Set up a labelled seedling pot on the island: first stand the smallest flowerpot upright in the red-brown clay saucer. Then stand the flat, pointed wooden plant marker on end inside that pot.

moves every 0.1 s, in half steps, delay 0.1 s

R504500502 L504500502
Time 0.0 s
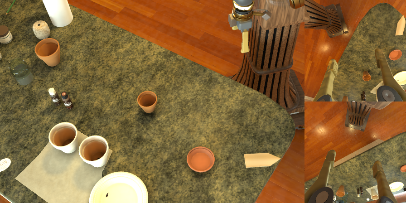C556 R524780595500600500517500402100e540733670 L550797512501600501517501402100e587717576

R504502500 L504502500
R504516500e485534485 L504514500e469528486
R504534500e485552485 L504532500e470546484
R504552502e484568487 L504552500e470562484
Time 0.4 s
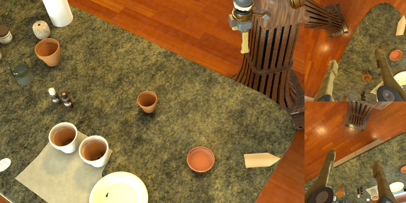C556 R524782595500600500517500402100e540734670 L550799512502600501517501402100e587717576

R504566502e482576488 L504566500e468568483
R504564502e483576489 L504564500e468568483
R504562500e484576487 L504560500e468568483
R504556500e484574487 L503556499e470568484
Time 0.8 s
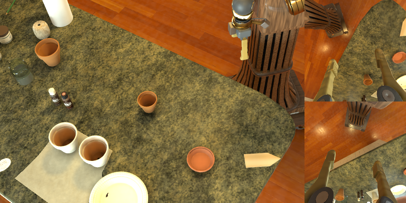C556 R524792596500600500517500402100e540742670 L551809512502600501517501402100e586726575

R504554500e485574485 L503554499e471568487
R504554500e487574486 L502554501e471568487
R504552500e487574486 L504552502e473568488
R504544502e490570485 L504542502e476566489
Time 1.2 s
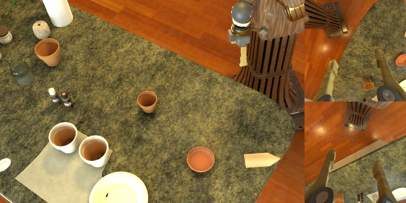C556 R524801595500600500517500402100e539751670 L550818512502600501517501402100e586735575

Re490554485 Le476550489
L504510500
R504502500
hold
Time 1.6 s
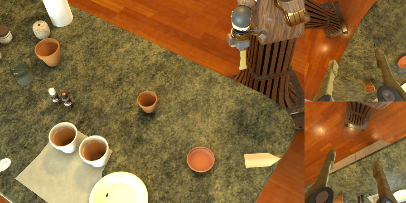C556 R524805596500600500517500402100e540758670 L550822512502600501517501402100e587742576

hold
hold
hold
hold
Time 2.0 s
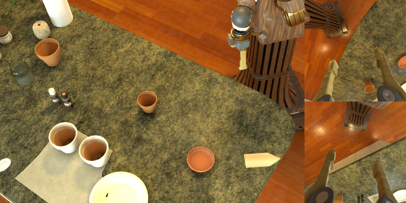C556 R524805595500600500517500402100e540758670 L550822512502600501517501402100e587742576

hold
hold
hold
L480504496499498506500
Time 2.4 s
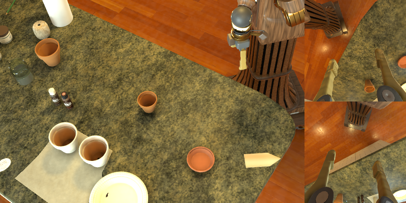C556 R524805595500600500517500402100e540758670 L550822512502600501517501402100e587742576

L453510490495496513500
L417520485493494521500
L392526481489492528500e435526465
L375532478489490533500e430532462
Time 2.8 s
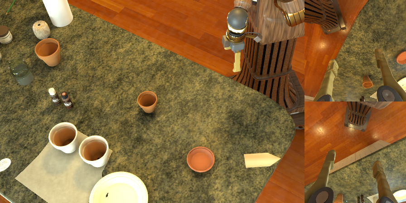C556 R524805596500600500517500402100e540758670 L542825510495600499519500402100e585742574

L367532476488490535500e426536460
L366532475490490535500e425538457
L366532475489490537500
L366532475489488537500
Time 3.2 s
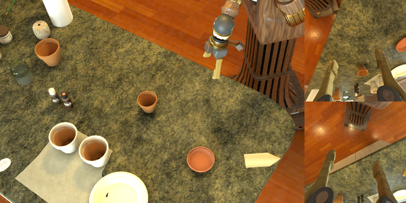C556 R524805596500600500517500402100e540758670 L521830507478597492525498403100e578745570

L366532475487488536500
L365530477487488536500
L367530476487490536500e422562455
L367532476489490537500e420568455
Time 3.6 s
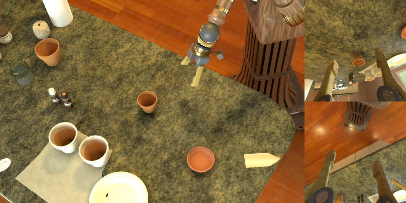C556 R524805596500600500517500402100e540758670 L499835503460591485531498405100e570749564

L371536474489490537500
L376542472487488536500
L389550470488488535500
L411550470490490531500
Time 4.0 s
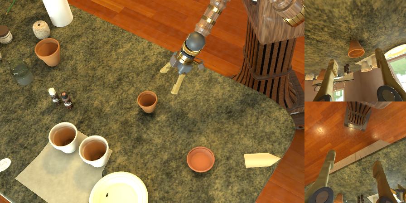C556 R524805595500600500517500402100e540758670 L478841499445581477537499407100e562756557

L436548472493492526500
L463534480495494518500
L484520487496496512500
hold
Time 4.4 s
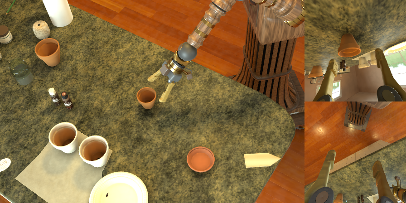C556 R524805595500600500517500402100e540758670 L466848495437572472541500409100e558763546

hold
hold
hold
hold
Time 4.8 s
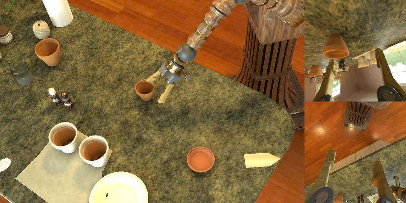C556 R524805595500600500517500402100e540758670 L465849495436571471541500409100e558763542

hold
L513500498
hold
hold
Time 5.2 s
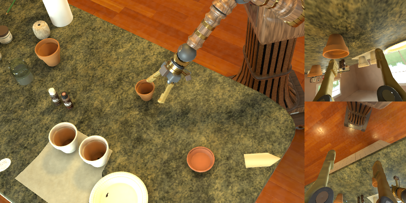C556 R524805595500600500517500402100e540758670 L465849495436571471541500409100e558763542

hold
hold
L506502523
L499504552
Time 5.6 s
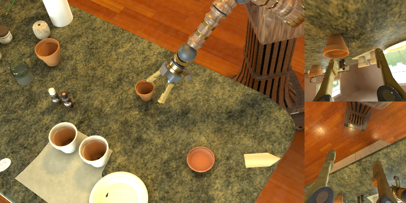C556 R524805595500600500517500402100e540758670 L466849495436571471541500409100e559763542

L489510580
L478520588
L464540558
L454556518
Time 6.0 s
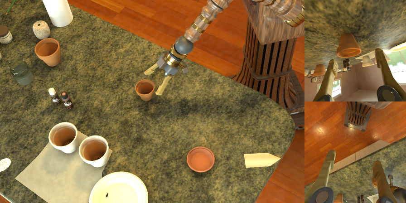C556 R524805596500600500517500402100e540758670 L462850507436571471541500409100e557763549

L452562488
L460558478
L476540485
L492522489
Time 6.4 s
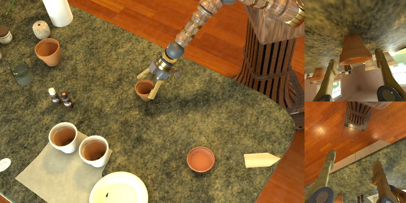C556 R524805595500600500517500402100e540758670 L453859507436571471541500409100e548774554

hold
hold
hold
L512500495499498502474
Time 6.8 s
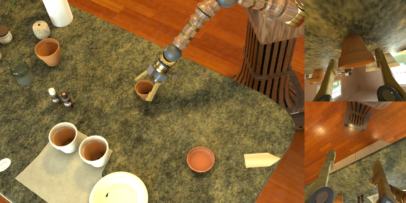C556 R524805595500600500517500402100e540758670 L452861506436571471541500409100e546778554

hold
hold
L514500496500500500500
hold
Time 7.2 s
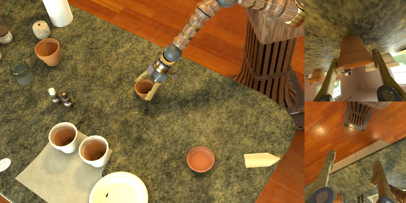C556 R524805596500600500517500402100e540758670 L452861506436571471542500409087e546778554

hold
hold
L514476491501498503500
L520452484501494503500
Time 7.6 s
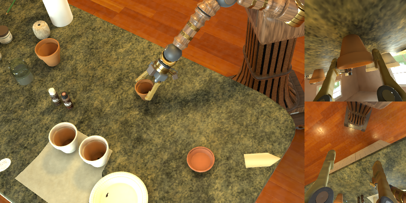C556 R524805596500600500517500402100e540758670 L452861506436571471541500409087e546778554

L538436455499484502500e487520536
L561440424499474502500e487520532
L578458397499464502500e483530518
L588476384499458502500e479536500
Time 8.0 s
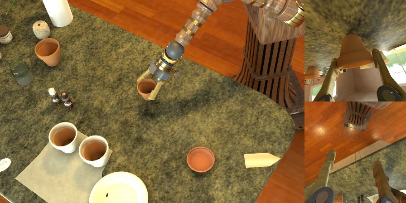C556 R524805596500600500517500402100e540758670 L457853499439571466549500413087e547775558

L591488378499456502500e475546491
L593494378500456500500e471554487
L594496376500456500500e467564485
L596498377500456500500e466570479
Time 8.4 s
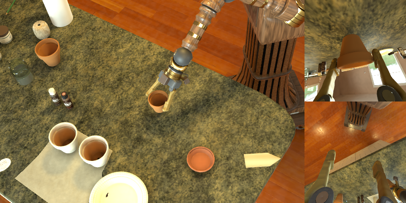C556 R524805596500600500517500402100e540758670 L469851480448571453568500426087e548774557

L595498379499456502500e466576475
L594496380497456501500
L594494380497456501500
L594494380497456501500
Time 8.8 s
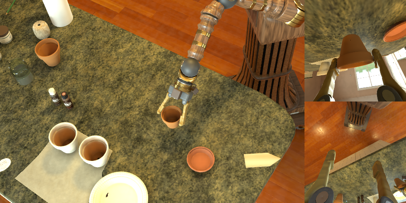C556 R524805596500600500517500402100e540758670 L483851461461571442583500445087e545779553

L592494379499456502500
L593496382499458502500
L592496384500458500500
L589496389500460500500
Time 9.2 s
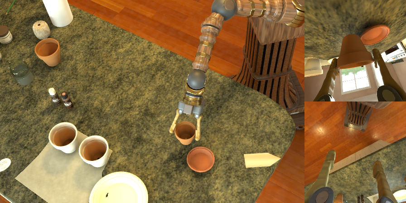C556 R524805595500600500517500402100e540758670 L496850441476571434594501466087e543787546

L578496406498464499500
L563496425497472501500e503582436
L543496455497482501500e502564451
L524494477e502550467
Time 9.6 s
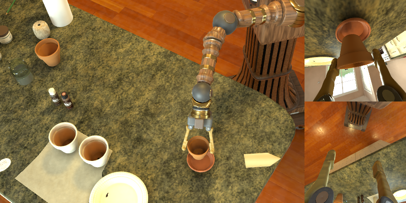C556 R524805595500600500517500402100e540758670 L507850426489571430599500485087e544795535

hold
L510496499
hold
hold
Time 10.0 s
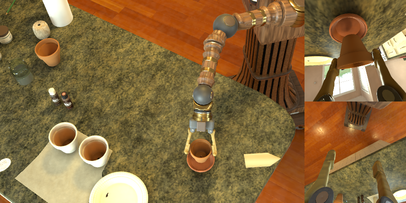C556 R524805595500600500517500402100e540758670 L508850424491571430599500487087e544798533

hold
hold
L503518506
L501538507
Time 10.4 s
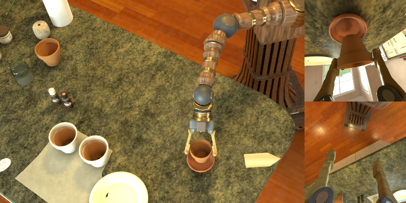C556 R524805595500600500517500402100e540758670 L508850424491571430599500487087e544798533

L498550508
L500546504
L503532504
L505518503501500503513
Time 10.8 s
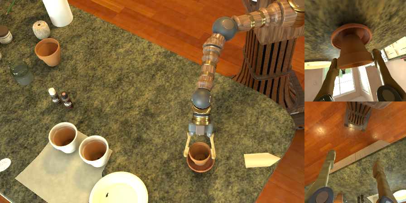C556 R524805595500600500517500402100e540758670 L507858424491571430599500487086e543802533

hold
L507500504
L507498504500500500500
hold
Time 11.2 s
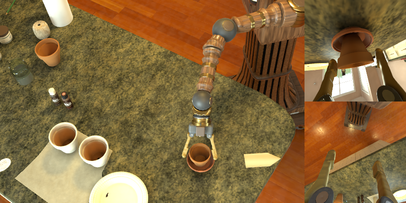C556 R524805595500600500517500402100e540758670 L507860424491571430599500487100e543803532

hold
hold
L508476518
L512456536501498503500
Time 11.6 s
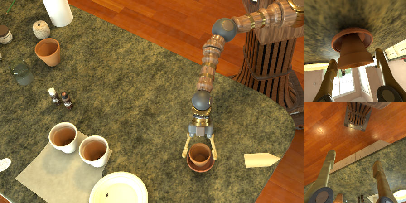C556 R524805595500600500517500402100e540758670 L507860425491571430599500487100e543803533

L525436550505490507500
L540432553509478512495
L553448540517468516500
L560470523520460518493e498508499
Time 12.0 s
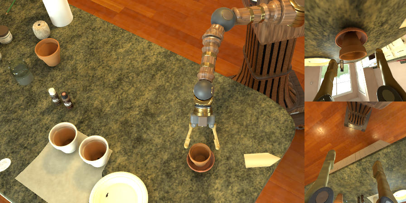C556 R524805596500600500517500402100e540758670 L511851432493572431600504494096e542796539

L561488508522458519500e501522478
L560498498522458519497
L559506496522458519500
L560508494521458520497
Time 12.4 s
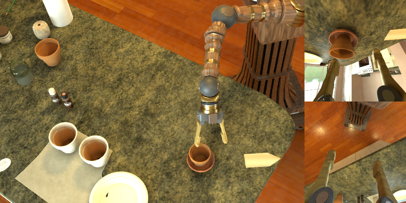C556 R524805596500600500517500402100e540758670 L519849433500580440598513517089e543793539

L558508493521456520500
L559508491521456520497
L559508491522456519500
L558508493522458519497
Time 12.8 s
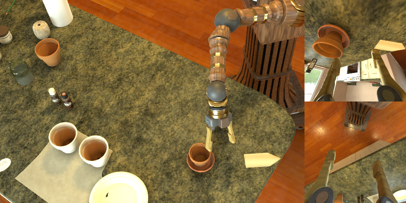C556 R524805596500600500517500402100e540758670 L528851431504587450589520542083e545792533

L558508493521458520500
L558508493521458520500
L557508492521458520500
L557510492521458520495
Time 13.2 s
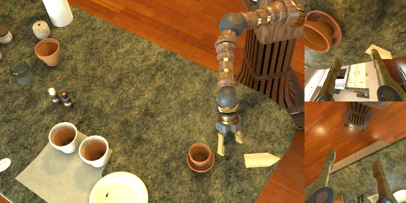C556 R524805596500600500517500402100e540758670 L537852430505592462574522564080e549790526

L557510492521458520500e528526444
L556510494521458520497e529524445
L554510493521458520500
L551512494522458519496
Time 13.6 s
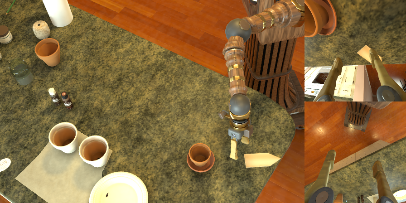C556 R524805596500600500517500402100e540758670 L545854428503597474554520581072e554790518

L548514494522458519500
L546518495522458519500
L540520497521458520500
L536524497521458520500
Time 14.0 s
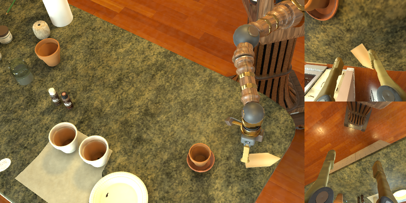C556 R524805595500600500517500402100e540758670 L552857426497599486532514594068e560790510

L530528498519458519500
L525532500519458519500
L515532501517464516500
L510528503515470515500
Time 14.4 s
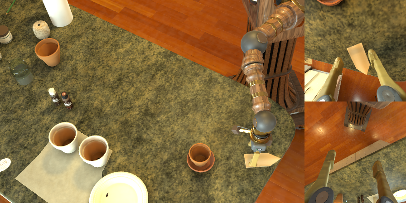C556 R524805595500600500517500402100e540758670 L556862426489599496508505600068e566792503

L505518503
L505510503504490505500
hold
hold
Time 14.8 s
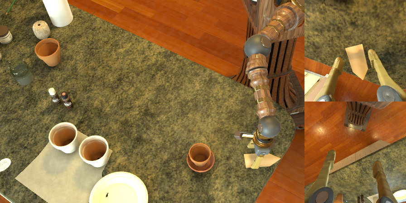C556 R524805595500600500517500402100e540758670 L557865426484599499497500600068e569794500

hold
L504516502500498500500
L502532501e489546494
L502544501
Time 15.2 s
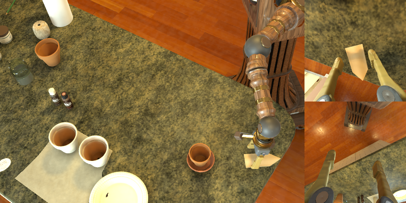C556 R524805596500600500517500402100e540758670 L557866426485599499497500600068e569794500

L501544503
L503532504
L503518504
hold
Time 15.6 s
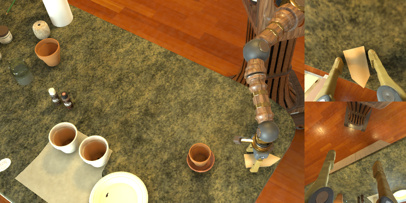C556 R524805595500600500517500402100e540758670 L557873426485599499496500600068e568799499

hold
L504506502500500500490
L504506502500500500490
L504506502500500500490
